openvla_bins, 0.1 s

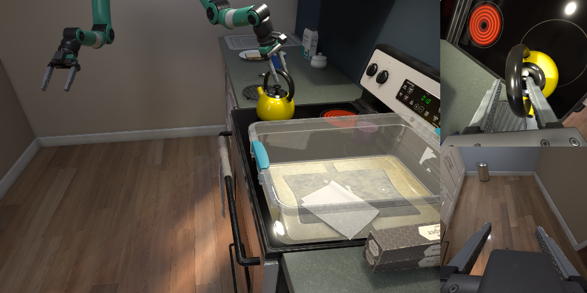R -600 -215 1082, -9 92 -39, -99 -4 12, 80. L 235 -278 1157, 42 74 53, -70 64 -33, 44. Base. Camera 1522, -3 -83 -56

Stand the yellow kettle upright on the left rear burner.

128 128 128 128 128 128 255 128 128 128 128 128 128 13 128 128 128
